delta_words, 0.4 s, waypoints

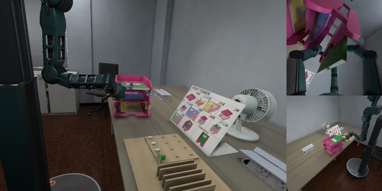R -104 228 944, 28 3 96, -5 -100 5, 75, tips 0 -46 152, 40 23 153, -40 23 152. Base. Camera 1211, 2 27 96, 100 -7 0

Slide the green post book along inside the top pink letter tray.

R up 1 near 29 tipaway 0 open 1t500500500i501500500m500500500 B500500500
